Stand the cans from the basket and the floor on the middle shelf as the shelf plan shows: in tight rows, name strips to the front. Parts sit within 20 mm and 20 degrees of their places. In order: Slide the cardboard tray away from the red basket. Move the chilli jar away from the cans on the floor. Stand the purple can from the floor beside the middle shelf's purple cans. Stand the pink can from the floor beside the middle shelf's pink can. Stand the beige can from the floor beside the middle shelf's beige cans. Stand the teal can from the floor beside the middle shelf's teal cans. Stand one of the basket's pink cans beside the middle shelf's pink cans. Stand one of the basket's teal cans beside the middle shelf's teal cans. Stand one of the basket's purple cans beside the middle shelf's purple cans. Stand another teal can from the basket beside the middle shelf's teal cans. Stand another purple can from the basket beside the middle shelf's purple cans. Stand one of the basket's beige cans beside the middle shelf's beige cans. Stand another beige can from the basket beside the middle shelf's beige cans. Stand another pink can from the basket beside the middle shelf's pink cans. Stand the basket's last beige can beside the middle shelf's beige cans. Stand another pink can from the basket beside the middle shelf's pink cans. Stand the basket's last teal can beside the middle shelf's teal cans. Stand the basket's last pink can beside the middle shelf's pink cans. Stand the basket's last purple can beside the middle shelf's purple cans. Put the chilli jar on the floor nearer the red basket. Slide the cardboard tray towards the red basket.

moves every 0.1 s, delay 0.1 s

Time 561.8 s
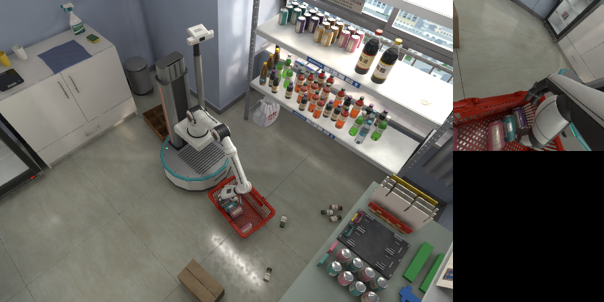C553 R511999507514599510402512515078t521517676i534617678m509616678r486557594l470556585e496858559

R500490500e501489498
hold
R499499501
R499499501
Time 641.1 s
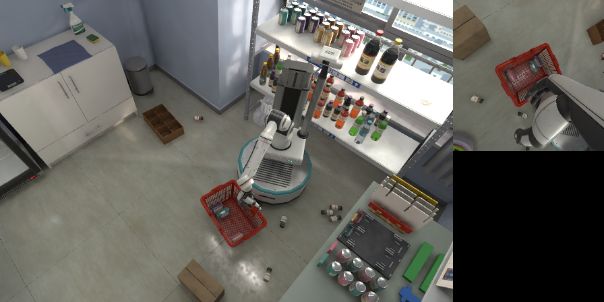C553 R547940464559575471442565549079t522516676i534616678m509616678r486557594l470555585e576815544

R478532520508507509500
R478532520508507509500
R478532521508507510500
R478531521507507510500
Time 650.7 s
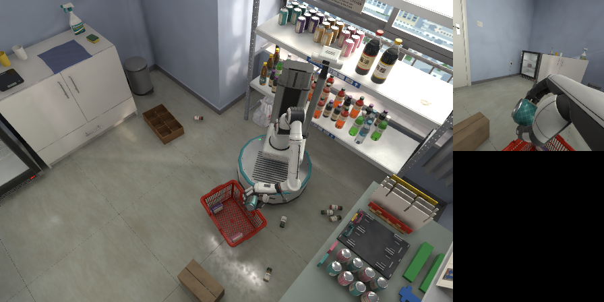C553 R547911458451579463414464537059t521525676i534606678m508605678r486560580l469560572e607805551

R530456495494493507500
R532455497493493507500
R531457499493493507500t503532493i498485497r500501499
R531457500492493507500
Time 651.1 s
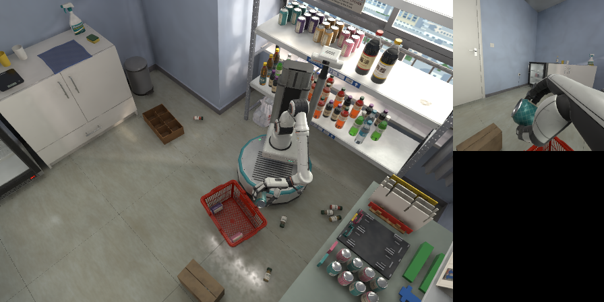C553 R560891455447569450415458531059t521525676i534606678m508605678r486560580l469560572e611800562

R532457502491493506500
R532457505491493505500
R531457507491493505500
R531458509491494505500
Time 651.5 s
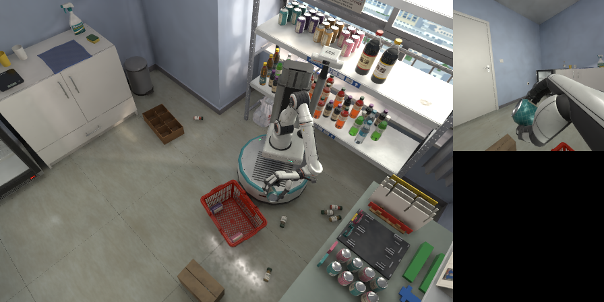C553 R575872455448557437416454528059t521525676i533606678m508605678r486561579l469560572e612796574

R531457511490494505500
R530459513489493504500
R529459516489493503500
R528459519489493503500
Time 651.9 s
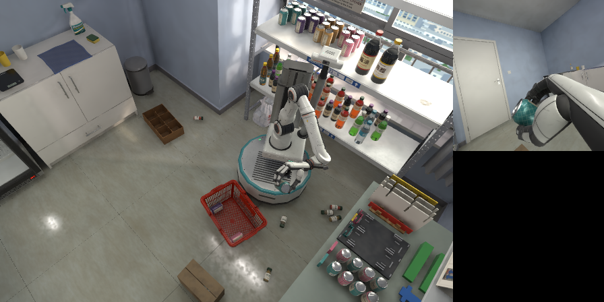C553 R589853460451543424416452527059t521525676i533606678m508605678r486561579l469560572e609794586

R526460521488493502500
R525461524487493501500
R523462527487493501500
R520465528487493500500
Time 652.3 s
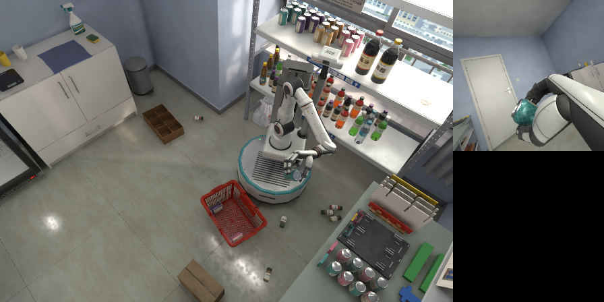C553 R601835470458527413415455527059t521525676i533606678m508605678r486561579l469560572e602794599

R517467528487493499500
R513472527489493499500
R509479522491495499500
R504487514494497499500
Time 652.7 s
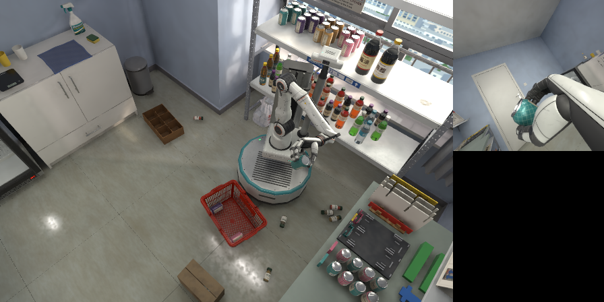C553 R609821482468512406412460525059t521525676i533606678m508605678r486561579l469560572e593796608

R502493506
hold
R499499499499500501500
hold
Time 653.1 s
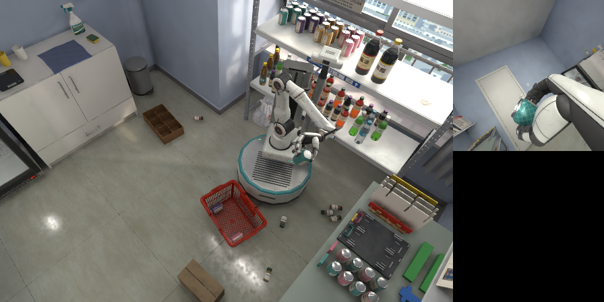C553 R610818484470508405411462525059t521525676i533606678m508605678r486561579l469560572e592797609

hold
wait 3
R499500501
hold
hold
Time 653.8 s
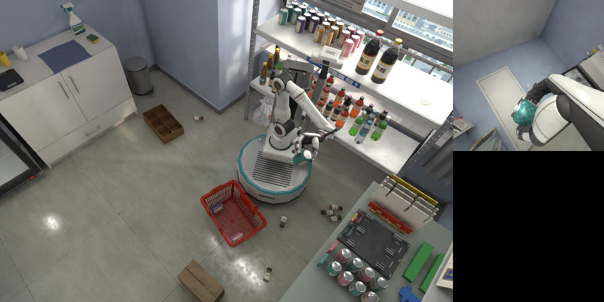C553 R610819484470507405411461525059t521525676i533606678m508605678r486561579l469560572e592797609

hold
B499499502
B495496509
B490491520
B484487531
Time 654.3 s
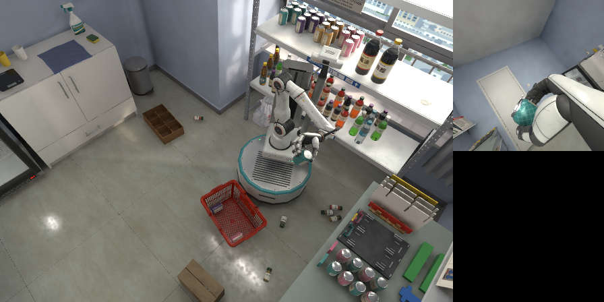C553 R612819485472507404411461524059t521525676i533606678m508605678r486561579l469560572e590797611

B479482541
B475478551
B472475559
B469472565
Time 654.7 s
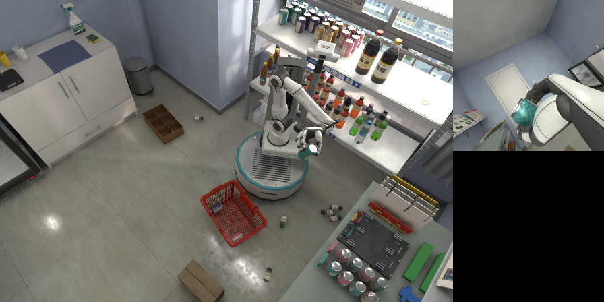C553 R623819498485507401408461511059t521525676i533606678m508605678r486561579l469560572e584797620

B467469569
B465467575
B464466577
B463466579
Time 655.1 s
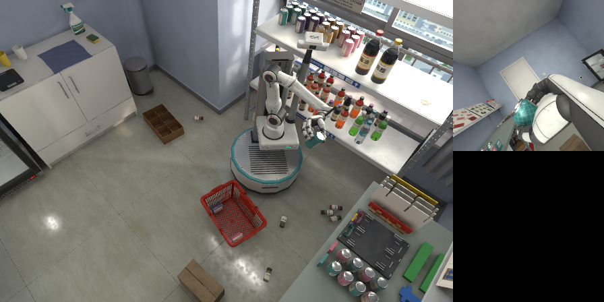C553 R636819521507507400408461491059t521525676i533606678m508605678r486561579l469560572e572797632

B463466577
B464466576
B466468572
B469471566
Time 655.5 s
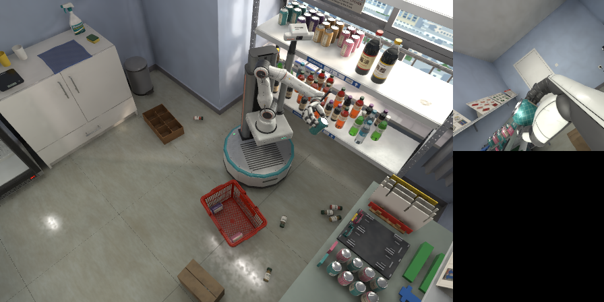C553 R644818549529507405413461470059t521525676i533606678m508605678r486561579l469560572e556797641

B471474560
B474478553
B479482544
B484486534
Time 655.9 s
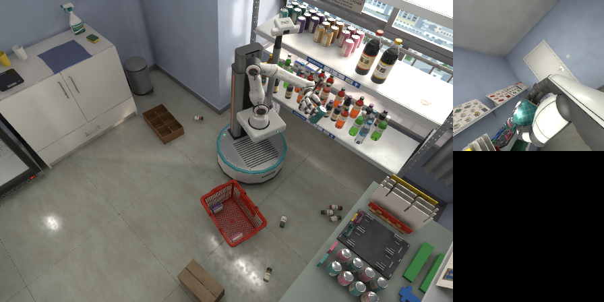C553 R647818570546507411419461455059t521525676i533606678m508605678r486561579l469560572e545797645

B488490524
R500499499 B494495512
B497498506
B495497509
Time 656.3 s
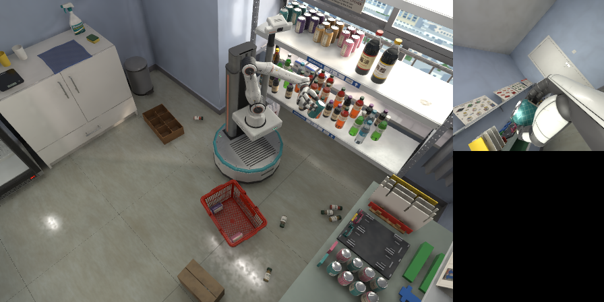C553 R647818578551507414422461450059t521525676i533606678m508605678r486561579l469560572e541797646

B489494520
B483490531
B477486541
B472482550
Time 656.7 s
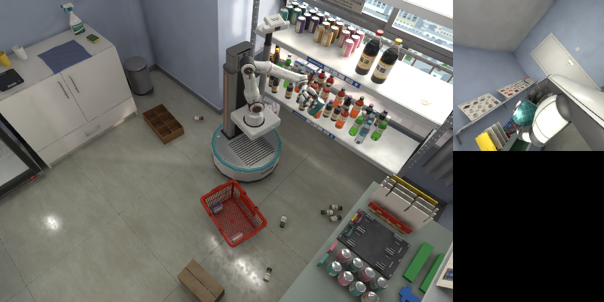C553 R647819587557507418426461445059t521525676i533606678m508605678r486561579l469560572e535797649

B468479559
B465478565
B463476570
B460473575
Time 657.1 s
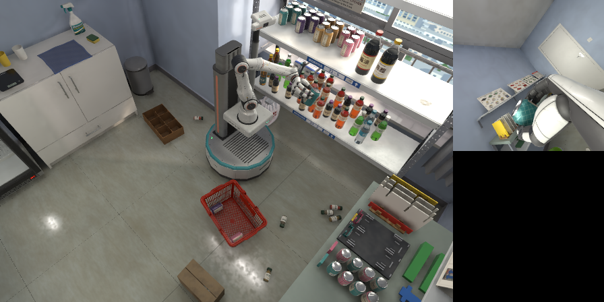C553 R643819612571507430438461432059t521525676i533606678m508605678r486561579l469560572e521797652

B458472578
B458473578
B459473577
Rt502532493i500485497 B460473575
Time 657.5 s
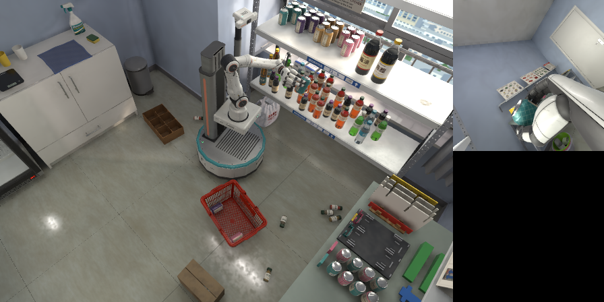C553 R631819642586507449455461419059t521525676i533606678m508605678r486561579l469560572e503797652

B462475571
B465477566
B469480559
B473482551
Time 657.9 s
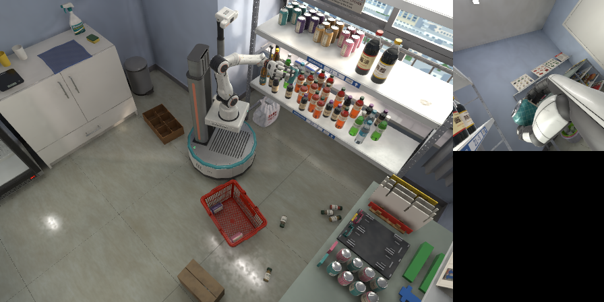C553 R615818666594507468473461412059t520525676i534606678m508605678r486561579l469560572e488797649

B477486542
B482490532
B488493521
B495497510
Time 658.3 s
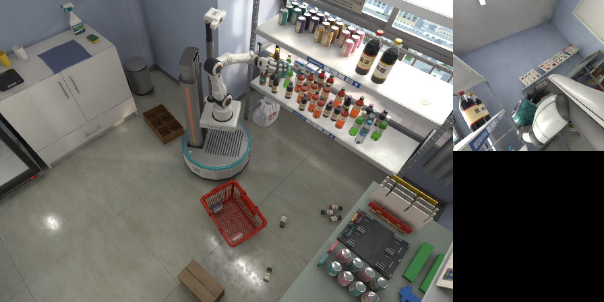C553 R603818677598507479484461409059t520525676i534606678m508605678r486561579l469560572e481797646

hold
hold
hold
Rt504532493i499486498
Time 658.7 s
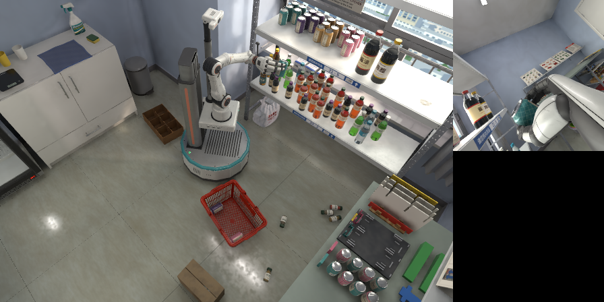C553 R603819678598507481485461409059t520525676i534606678m508605678r486561579l469560572e481797646

hold
hold
R500496504501499499500
R500492509501498499500
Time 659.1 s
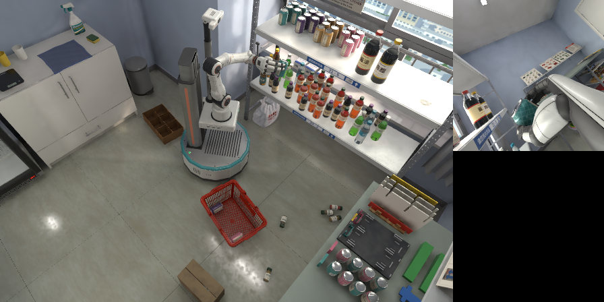C553 R603818679598507481485462409059t520525676i534606678m508605678r486561579l469560572e481797646

R499487515502497499500
R499484519503496498500
R498483521503495497500
R497482521503494497500
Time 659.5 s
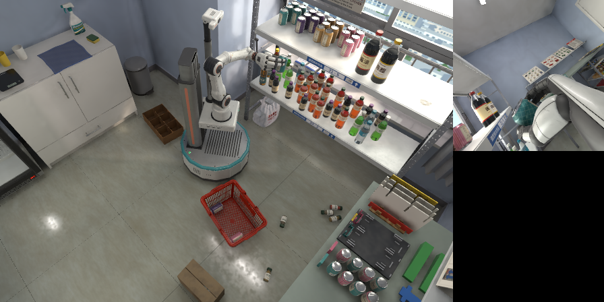C553 R603812687599505487489466407059t521525676i534606678m508605678r486561579l469560572e483796646

R495481521503494497500
R494479522504494497500
R493480522504494497500
R492480521504494497500
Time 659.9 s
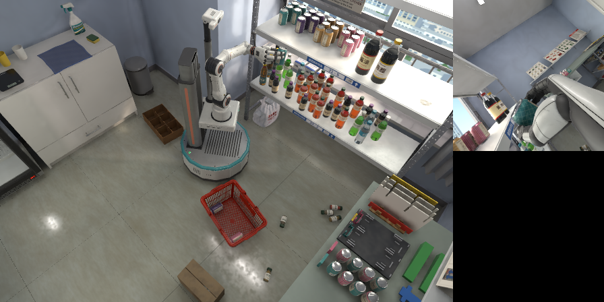C553 R600803698600501495496472404059t520525676i534606678m508605678r486561579l469560572e485796645

R491480520504494497500t505532493
R490479520504494497500
R489480519504494497500
R489480519504494497500
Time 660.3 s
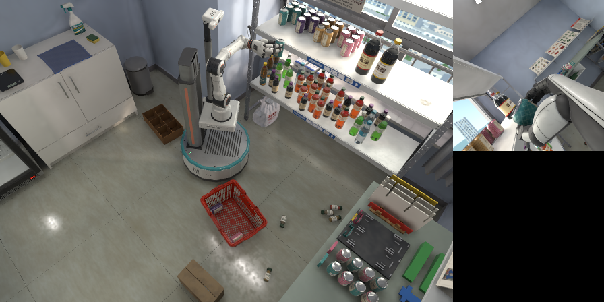C553 R596795707600497503503478402059t522525676i534606678m508605678r486561579l469560572e487796645

R489481518504494497500
R489481517504494498500
R490481516504495498500
R490482515504495498500
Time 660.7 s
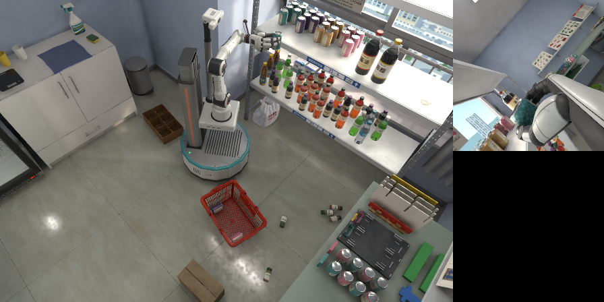C553 R591786716599494511510484402059t522525676i534606678m508605678r486561579l469560572e489796645

R490484515504494498500
R490483514504494498500
R491484514503495498500
R492486514503496499500
